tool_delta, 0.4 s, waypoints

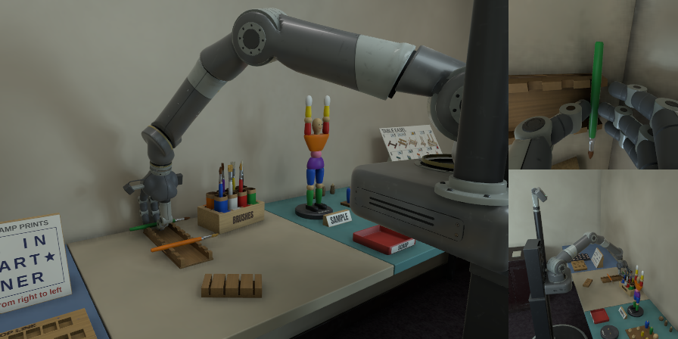R -284 367 1029, -15 94 29, -55 -33 77, 8, tips 0 -15 176, 30 29 178, 0 16 177, -30 29 178. Base. Camera 403, 0 20 98, 100 0 0

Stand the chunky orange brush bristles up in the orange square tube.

R498481470499499500492t500505498i500500500m500495498r500501500 B500500500
